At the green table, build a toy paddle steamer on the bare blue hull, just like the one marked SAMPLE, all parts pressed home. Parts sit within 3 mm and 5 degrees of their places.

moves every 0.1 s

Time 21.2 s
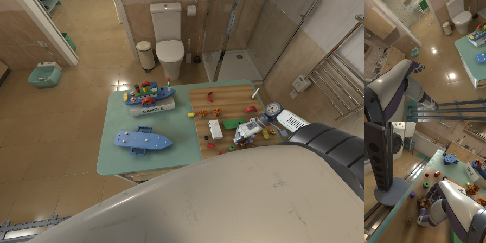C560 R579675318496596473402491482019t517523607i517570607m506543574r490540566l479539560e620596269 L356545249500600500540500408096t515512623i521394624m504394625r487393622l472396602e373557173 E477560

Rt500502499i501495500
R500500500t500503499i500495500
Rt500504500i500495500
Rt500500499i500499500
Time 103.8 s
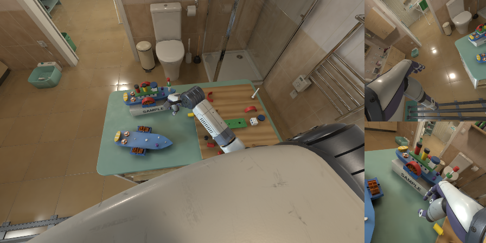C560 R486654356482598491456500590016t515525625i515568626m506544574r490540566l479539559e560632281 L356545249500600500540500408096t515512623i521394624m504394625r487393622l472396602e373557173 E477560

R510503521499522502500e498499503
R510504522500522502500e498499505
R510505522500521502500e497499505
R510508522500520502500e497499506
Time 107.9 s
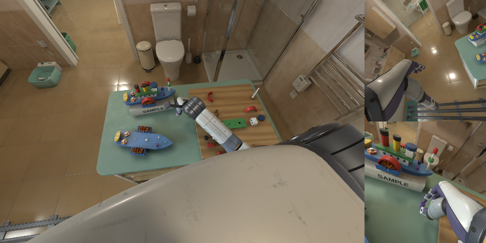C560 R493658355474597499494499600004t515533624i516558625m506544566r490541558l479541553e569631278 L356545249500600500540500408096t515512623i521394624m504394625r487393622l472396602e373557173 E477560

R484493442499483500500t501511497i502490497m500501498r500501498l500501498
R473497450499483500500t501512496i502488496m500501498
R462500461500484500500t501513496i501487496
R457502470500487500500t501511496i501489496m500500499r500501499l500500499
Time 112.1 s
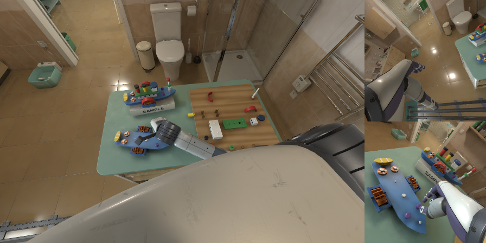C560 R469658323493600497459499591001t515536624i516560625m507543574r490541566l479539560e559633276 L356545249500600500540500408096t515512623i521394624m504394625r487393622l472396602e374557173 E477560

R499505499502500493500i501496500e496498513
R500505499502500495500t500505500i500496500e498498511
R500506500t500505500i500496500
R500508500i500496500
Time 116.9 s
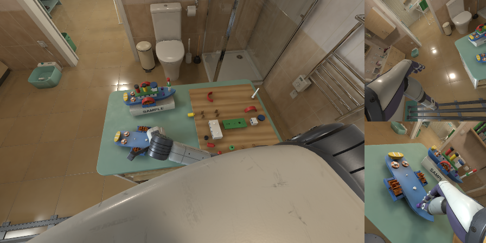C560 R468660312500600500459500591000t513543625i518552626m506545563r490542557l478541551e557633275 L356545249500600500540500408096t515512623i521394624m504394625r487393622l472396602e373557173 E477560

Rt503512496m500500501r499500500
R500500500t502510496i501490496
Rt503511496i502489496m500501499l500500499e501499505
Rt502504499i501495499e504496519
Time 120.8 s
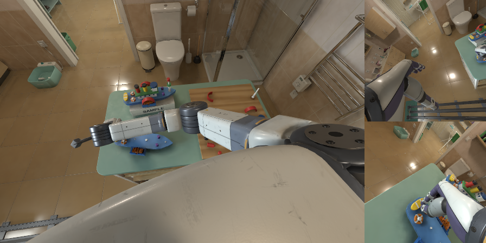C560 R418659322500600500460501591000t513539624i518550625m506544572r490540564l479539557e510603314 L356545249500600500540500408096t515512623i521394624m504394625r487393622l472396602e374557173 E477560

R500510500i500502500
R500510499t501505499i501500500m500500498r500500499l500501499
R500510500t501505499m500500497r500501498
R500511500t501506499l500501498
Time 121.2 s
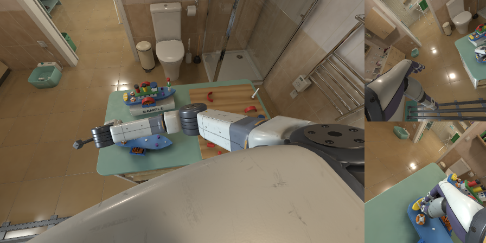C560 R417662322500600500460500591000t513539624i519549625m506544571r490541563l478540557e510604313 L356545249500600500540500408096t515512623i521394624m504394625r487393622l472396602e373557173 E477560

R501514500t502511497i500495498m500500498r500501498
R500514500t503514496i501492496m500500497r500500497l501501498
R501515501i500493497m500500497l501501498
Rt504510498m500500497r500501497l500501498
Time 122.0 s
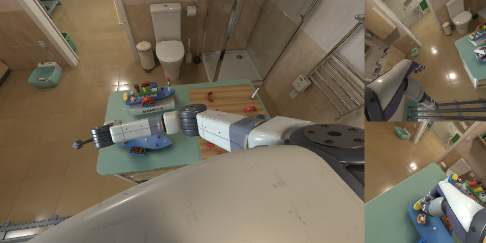C560 R417662322500600499459500591000t511542624i517550625m506544566r490542558l478541553e509604313 L356545249500600500540500408096t515512623i521394624m504394625r487393622l472396602e373557173 E477560

R502492502t505506499m500500504r500499504l501499503e501495505
R501492501t505508498i501495498m500500503r500499503
Rt505510497i501491497m500500501r500500501
Rt505511497i501490496m500500498r500501498l500501498
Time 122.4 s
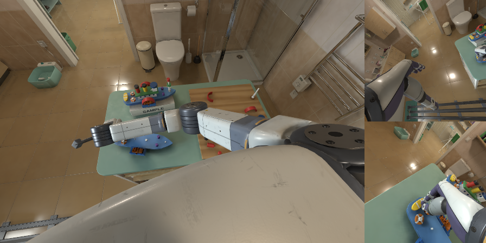C560 R417660322500600500459500591000t511543624i517551626m506544570r490541562l479540556e510603313 L356545249500600500540500408096t515512623i521394624m504394625r487393622l472396602e373557173 E477560

Rt505512496i502488495m500500497r500500497l500500498
Rt505510497i501490496m500500497r500500497l500500498
Rt505511496i502490496m500500497r500501497l500501498
Rt505510496m500500497r500501497l500501498
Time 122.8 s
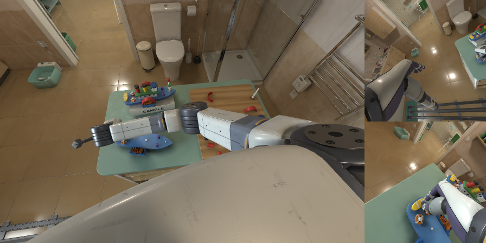C560 R417660322500600500459500591000t510543624i517551625m506544566r490541559l479540553e510603313 L356545249500600500540500408096t515512623i521394624m504394625r487393622l472396602e374557173 E477560

R503498500t505506497i502495498m500500499r500500499l500500499
R507494500500499500500t504488501i499511502m500500503r500498503l500500502
R515491501500497500500t503469502i498530502m500499507r500499504l501498506
R525491503500495500500t502464501i498534501m500499508r500498505
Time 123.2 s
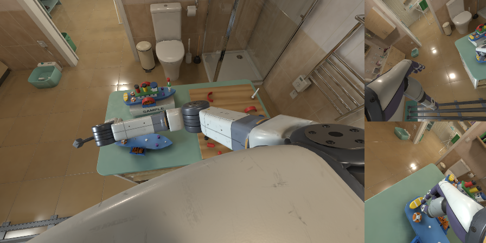C560 R420658322500600500458500591004t514534625i517561627m506544568r490540560l478540555e513603316 L356545249500600500540500408096t515512623i521394624m504394625r487393622l472396602e374557173 E477560

R537493505500492500500i498526499m500500506r500500502l500499502
R549495506500489499500t501487499r500500502l500500502e553499525
R557496506500486499500t501496499i499503499r500500502l500500502e562495526
R560497506499484500500e568491523
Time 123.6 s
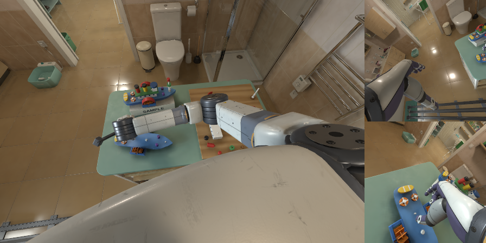C560 R437655325500600501446500584043t514507624i516586626m506544574r490540563l479539559e532603324 L356545249500600500540500408096t515512623i521394624m504394625r487393622l472396602e374557173 E477560

R561499506499482500500t501500500r500500502e572488519
R562500506499481500500r500500502e573483515
R561500506500480499500t500501500e572478510
R561499507500479499500i500499499e572473505
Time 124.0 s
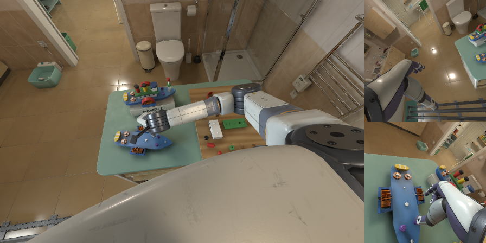C560 R461655327500600500427500568043t515507624i515586626m506544574r490540566l479539560e560597331 L356545249500600500540500408096t515512623i521394624m504394625r487393622l472396602e373557173 E477560

R561500506499478500500t500501500e570467501
R560500506499479500500
R560501506499479500500
R560500507499478500500
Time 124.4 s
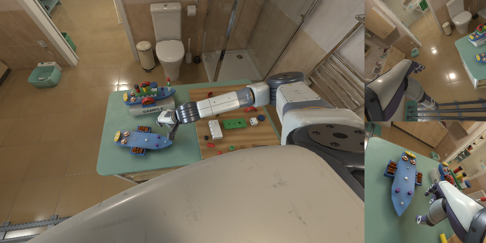C560 R481655329500600500412500548041t515508624i515585625m506544574r490540566l479539560e585584330 L356545249500600500540500408096t515512623i521394624m504394625r487393622l472396602e373557173 E477560

R560500507499478500500
R561500507500479499500
R558501506500481499500e535456487
R553501506499483500500
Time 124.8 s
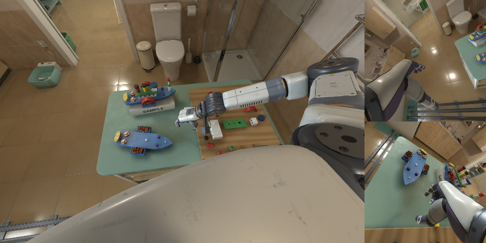C560 R504655332501600501402501521041t515508624i515585625m506544574r490540566l479539560e603568324 L356545249500600500540500408096t515512623i521394624m504394625r487393622l472396602e373557173 E477560

R547501506499485500500
R545502507499487500500
R543503506500488499500
R544503505500488500500
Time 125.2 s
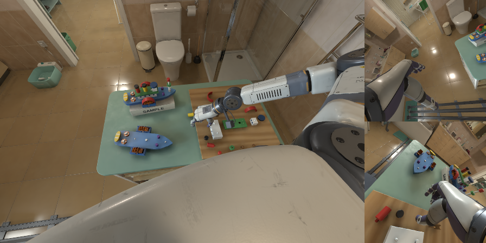C560 R525655335501600500400501500041t515508624i515585625m506544574r490540566l479539560e611558319 L356545249500600500540500408096t515512623i521394624m504394625r487393622l472396602e374557173 E477560

R543504504500489500500
R540505504500491500500
R533506503500493500500
R525507503500494500500
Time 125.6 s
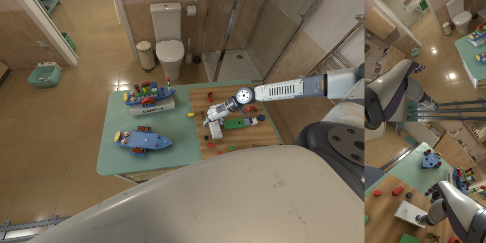C560 R540657336500600501401500488041t515508624i515585625m506544574r490540566l479539560e618557311 L356545249500600500540500408096t515512623i521394624m504394625r487393622l472396602e373557173 E477560

R516508502
R509509501500498499500
hold
hold
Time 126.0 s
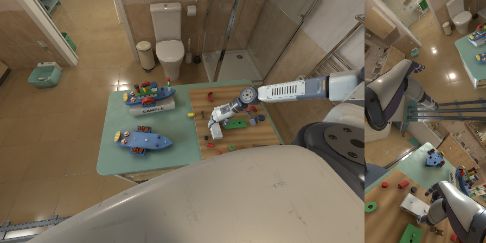C560 R545660337501600501401501485041t515508624i515585625m506544574r490540566l479539560e619558310 L356545249500600500540500408096t515512623i521394624m504394625r487393622l472396602e373557173 E477560

hold
R500503500
R500507500
R500512501
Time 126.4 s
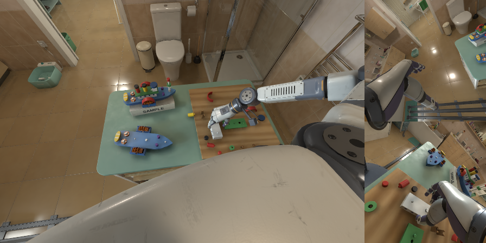C560 R545662337501600501401501485041t515508624i515585625m506544574r490540566l479539560e618558311 L356545249500600500540500408096t515512623i521394624m504394625r487393622l472396602e373557173 E477560

R500515501
R500515500
R501514500t500505500i500494500
R500511499
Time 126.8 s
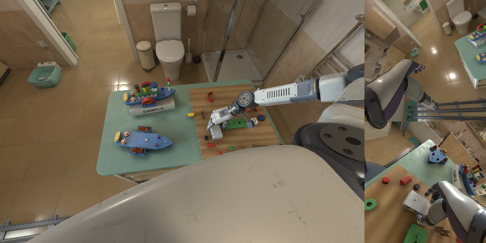C560 R545667337501600501401501485038t515510624i515582625m506544574r490540566l479539560e616561313 L356545249500600500540500408096t515512623i521394624m504394625r487393622l472396602e373557173 E477560

R500509500t500505500i500494500
Rt500504500i500495500
Rt500504500i500496500
R500500500i500496500
Rt500504500i500496500
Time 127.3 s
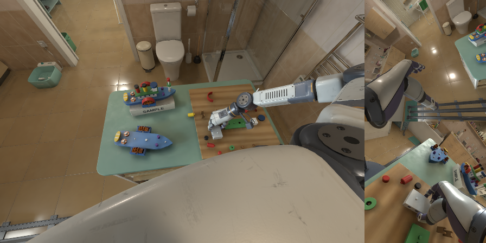C560 R545669337501600501401501485030t515515624i515576625m506544574r490540566l479539560e615562313 L356545249500600500540500408096t515512623i521394624m504394625r487393622l472396602e373557173 E477560

Rt500505500i500495500
Rt501516498i501485498m500500497r500501498l500500498
Rt502526494i503475493r500500497l501500497
Rt502528493i503473492m500500497
Rt502530492i503471491m500500497r500500497l501501497
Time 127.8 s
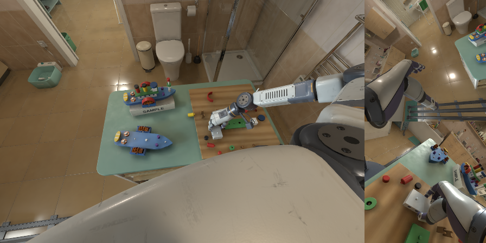C560 R545669337501600501401501485027t515517624i515574625m506544571r491540563l479539557e615562313 L356545249500600500540500408096t515512623i521394624m504394625r487393622l472396602e373557173 E477560

R500497500m500500497r500500497
R500491500m500500497l500500498
R497482499m500500497r500500497l500500498
R493474499500501500500
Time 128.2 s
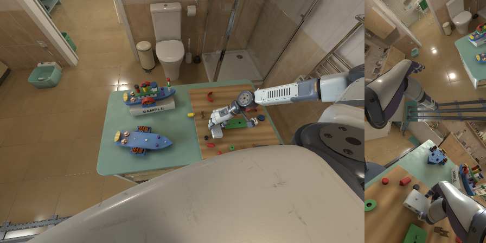C560 R544665337501600501401501485027t515517624i514574625m507544567r491540560l479540554e616560312 L356545249500600500540500408096t515512623i521394624m504394625r487393622l472396602e373557173 E477560

R484469497500503500500m500500497r500500497l500501498
R472467496500505500500
R460471493499508500500
R452478492499510500500m500501498r499501499l500501498
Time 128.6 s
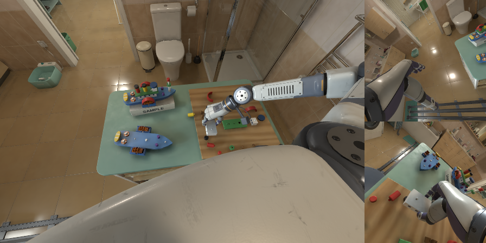C560 R533653335501600500400501492027t515517624i514574625m507544564r491540558l479541552e617557312 L356545249500600500540500408096t515512623i521394624m504394625r487393622l472396602e373557173 E477560

R450485492500512500500
R451490492500514500500
R455493492500515501500t501529492i505471491r500501499e481517517
R457495492500517501500e482526513
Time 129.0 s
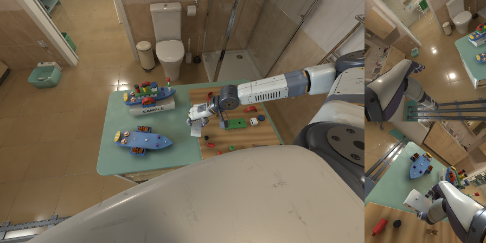C560 R515649331501600500401501510027t515517624i514574625m507545563r490541557l478541551e610560320 L356545249500600500540500408096t515512623i521394624m504394625r487393622l472396602e374557173 E477560

R457497493500520500500
R458498494500521500500r500502499
R460499495501522501500
R463499495501522501500
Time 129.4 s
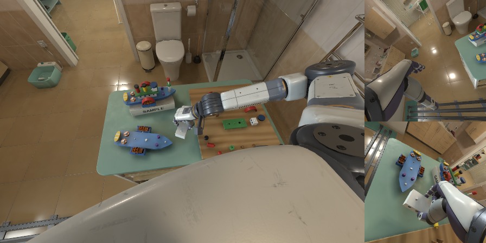C560 R499649329501600500407501537027t514517624i515574625m507545563r490543556l478541551e601572325 L356545249500600500540500408096t515512623i521394624m504394625r487393622l472396602e373557173 E477560

R465499495501522501500
R468499495500521501500
R469500494500521500500
R470501495500521500500
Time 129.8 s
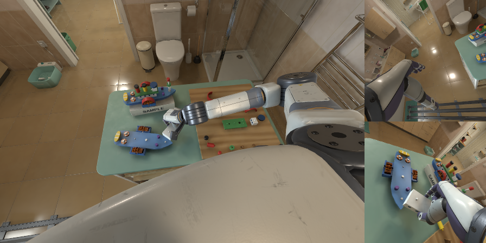C560 R486648327500600499421501561027t514517624i515574625m507545563r490543556l478541551e588584328 L356545249500600500540500408096t515512623i521394624m504394625r487393622l472396602e373557173 E477560

R470501495501521500500
R472501496501520500500e458524504
R472500495500520500500
R472501495500521500500
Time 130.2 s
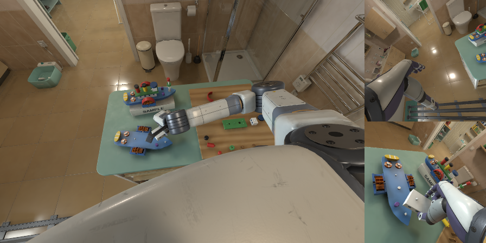C560 R475649325500600499441501581027t514517624i515574625m507545563r490543556l478541551e572594329 L356545249500600500540500408096t515512623i521394624m504394625r487393622l472396602e373557173 E477560

R472502495500521500500
R472502496501521499500
R472502495500520499500e452514495
R471502495500520500500e451510494
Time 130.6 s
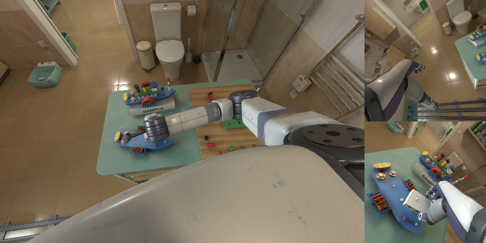C560 R464650323500600499465501594027t514517624i515574625m507545563r490543556l478541551e555603327 L356545249500600500540500408096t515512623i521394624m504394625r487393622l472396602e373557173 E477560

R470504495501521500500e451510491
R471505495501520500500
R471506495500519500500
R474507495500517500500
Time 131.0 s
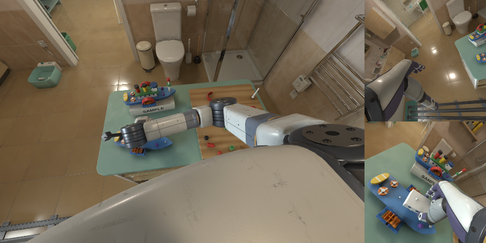C560 R453652321500600499491501600027t514517624i515574625m507545563r490543556l478541551e537607322 L356545249500600500540500408096t515512623i521394624m504394625r487393622l472396602e374557173 E477560

R477509496500515500500
R481511497501512500500
R486513498501510500500
R491513498500507500500
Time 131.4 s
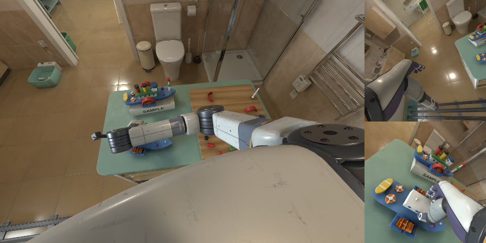C560 R446656320500600500507500600027t514517624i515574625m507545563r490543556l478541551e526610316 L356545249500600500540500408096t515512623i521394624m504394625r487393622l472396602e374557173 E477560

R496511499500504500500
R499507500500502500500
hold
hold
hold
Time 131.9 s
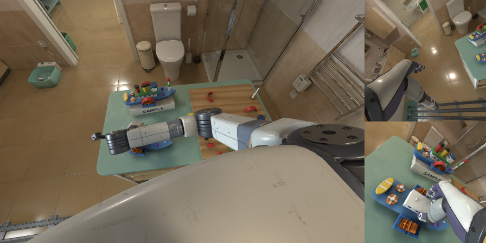C560 R446659320500600500510500599027t514517624i515574625m507545563r490543556l478541551e524611313 L356545249500600500540500408096t515512623i521394624m504394625r487393622l472396602e373557173 E477560

R499502501499500501500
R498504502
R499505502499501501500
R499505501
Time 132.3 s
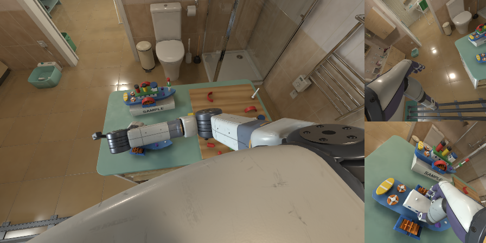C560 R445660320499600499511501599027t514517624i515574625m507545563r490543556l478541551e524612313 L356545249500600500540500408096t515512623i521394624m504394625r487393622l472396602e373557173 E477560

R500505500
R500505500
R500505500e500499502
R500505500
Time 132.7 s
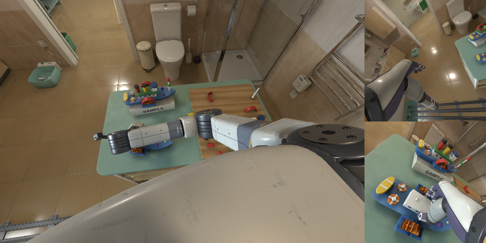C560 R445662320499600499511501599027t514517624i515574625m507545563r490543556l478541551e525612313 L356545249500600500540500408096t515512623i521394624m504394625r487393622l472396602e373557173 E477560

R500504500
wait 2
Rt501523495i503478494
Rt500508499i501492499
Rt500499500i500501500
Rt500497500i500503500
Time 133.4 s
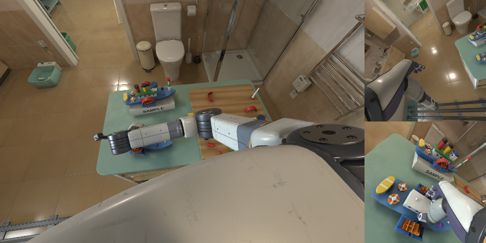C560 R445663320499600499511501599030t514516624i514576625m507545563r490543556l478541551e524612313 L356545249500600500540500408096t515512623i521394624m504394625r487393622l472396602e373557173 E477560

Rt500495500i500505500
Rt500493500i500508500m500499505r500498504l500500503
Rt501495500m500498507l500499503
Rt501498500i500503500m500498508r500498507l501498506
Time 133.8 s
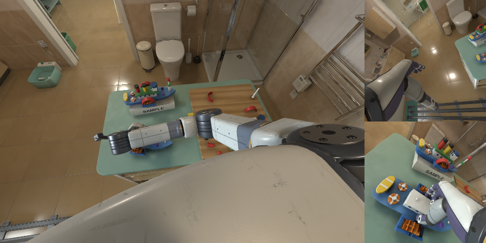C560 R445663320499600499511501599038t514510624i514583625m507543567r490541559l478541553e524612313 L356545249500600500540500408096t515512623i521394624m504394625r487393622l472396602e373557173 E477560

R500498500m500500506l500499504
R500493500m500501504l500500503
R502486501499499499500t500501500r500500502l500500502
R510483503497496495500t500501500m500500502r500500502
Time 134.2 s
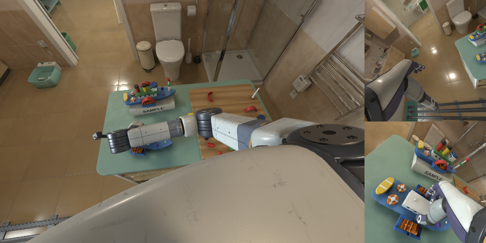C560 R446659320500600498510502599038t515510624i514583625m507544573r490541564l478540558e525611314 L356545249500600500540500408096t515512623i521394624m504394625r487393622l472396602e373557173 E477560

R519485505494493490500t500494500i500506500r500500502l500500502
R529490508491489485500r500500502l500500501
R534493509489486482500l500500501
R537496510487483480500e518485520
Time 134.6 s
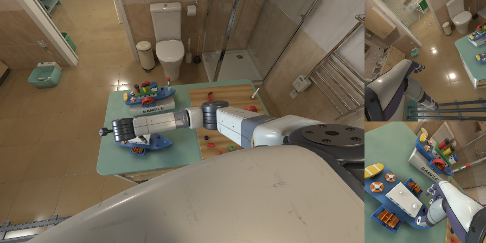C560 R458655323521597488496513599047t515505624i514589625m506543574r490541566l478540559e529608319 L356545249500600500540500408096t515512623i521394624m504394625r487393622l472396602e373557173 E477560

R535498509485482480500l501499501e516483520
R533500508484482481500e514478522
R531501507483482483500e513478520
R530500508482481484500e513477519
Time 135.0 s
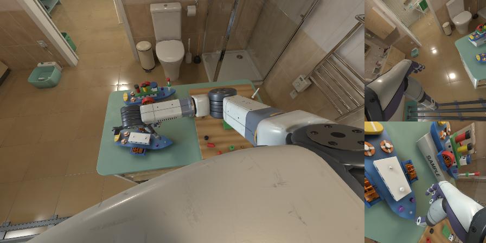C560 R472655326548585477479536591047t515504624i514589625m506543574r490540566l479539560e535601327 L356545249500600500540500408096t515512623i521394624m504394625r487393622l472396602e374557173 E477560

R530501508482480485500e512477518
R529501507481480487500e512480515
R528502506480480488500e512486511
R527501506479480490500
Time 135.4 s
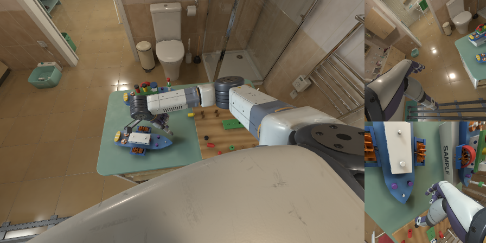C560 R483655328569568474465562570047t515504624i514589625m506543574r490540566l479539560e540593333 L356545249500600500540500408096t515512623i521394624m504394625r487393622l472396602e373557173 E477560

R527501506479480491500
R527501505479480493500
R527502505479479495500
R527502505479479497500
